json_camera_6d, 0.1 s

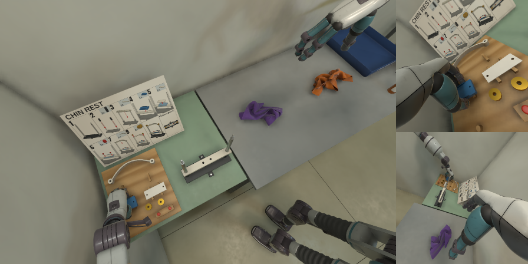R 383 -248 542, 2 41 91, -98 21 -7, 119, tips 21 -14 152, 30 130 154, 6 130 155. L -301 306 754, -11 46 88, 46 81 -37, 42, tips 22 -27 153, 34 -88 155, 9 -89 154. Base. Camera 837, -2 -40 -91
{"right": {"position": [0.383, -0.248, 0.542], "rotation": [0.218, 0.890, -0.401, -0.976, 0.207, -0.070], "gripper": 0.119, "thumb": [0.021, -0.014, 0.152], "index": [0.030, 0.130, 0.154], "middle": [0.006, 0.130, 0.155]}, "left": {"position": [-0.301, 0.306, 0.754], "rotation": [0.881, -0.363, 0.303, 0.459, 0.808, -0.370], "gripper": 0.042, "thumb": [0.022, -0.027, 0.153], "index": [0.034, -0.088, 0.155], "middle": [0.009, -0.089, 0.154]}, "base": [0.000, 0.000, 0.000]}

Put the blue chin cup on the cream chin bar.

{"right": {"position": [0.383, -0.248, 0.542], "rotation": [0.218, 0.890, -0.401, -0.976, 0.207, -0.070], "gripper": 0.119, "thumb": [0.021, -0.014, 0.152], "index": [0.030, 0.130, 0.154], "middle": [0.006, 0.130, 0.155]}, "left": {"position": [-0.301, 0.306, 0.755], "rotation": [0.881, -0.363, 0.302, 0.459, 0.808, -0.370], "gripper": 0.027, "thumb": [0.023, -0.041, 0.151], "index": [0.033, -0.080, 0.154], "middle": [0.009, -0.081, 0.152]}, "base": [0.000, 0.000, 0.000]}
